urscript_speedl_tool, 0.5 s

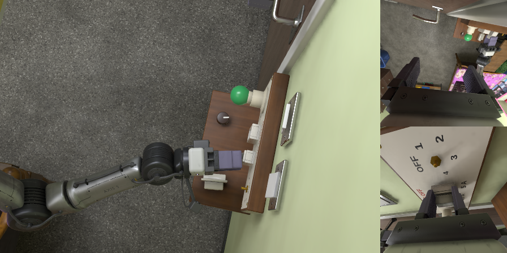R 91 1203 131, 100 0 4, 0 100 0, 34. L 123 885 422, -1 100 0, -21 0 -98, 94. Camera 1393, -1 99 17, 100 1 0

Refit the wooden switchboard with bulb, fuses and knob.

speedl(in_tool([-0.005, -0.003, -0.017, 0.01, -0.01, 0.01]), a=5) # right
rq_move(194) # right
speedl(in_tool([0.000, -0.001, 0.000, 0.00, 0.00, 0.00]), a=5) # left
rq_move(0) # left
